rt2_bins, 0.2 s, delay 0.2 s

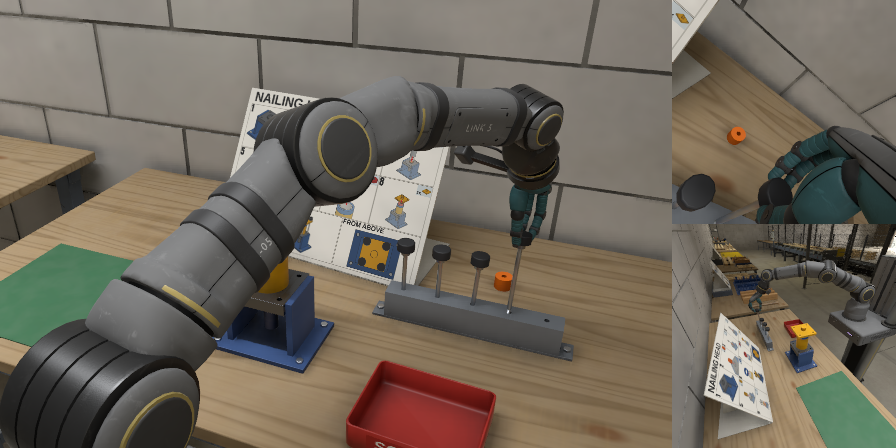R 644 -221 174, -12 3 -99, 95 -27 -12, 20, tips 12 22 104, 20 54 105, 5 56 105. Base. Camera -174 -268 605, 82 33 -47, 38 -92 0

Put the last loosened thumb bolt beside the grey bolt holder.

0 128 128 125 128 126 128 240 128 128 128 128 128 128 128 128 128 128 128 128
